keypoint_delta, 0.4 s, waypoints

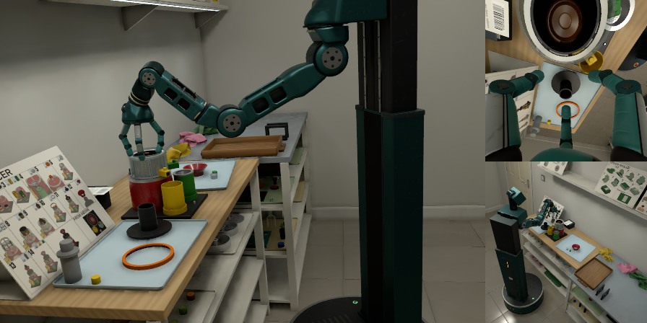R -334 321 1392, 0 100 0, 92 0 -40, 81, tips 0 -49 153, 42 24 153, -42 24 152. Base. Camera 1320, -2 26 96, 100 9 0

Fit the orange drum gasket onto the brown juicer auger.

R513556402444500499559499500t500472500i526515500m474515500 B500500500
